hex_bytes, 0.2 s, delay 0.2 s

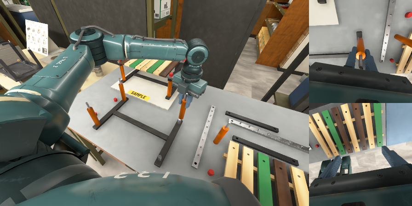R 477 254 -8, 0 100 0, 87 0 -49, 110. L 122 359 363, 1 100 0, 71 0 -71, 22. Base. Head 30 45. Camera 514, 0 70 71, 100 0 0

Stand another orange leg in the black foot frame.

800800800800800800000803802808800800800FC9800800800800800
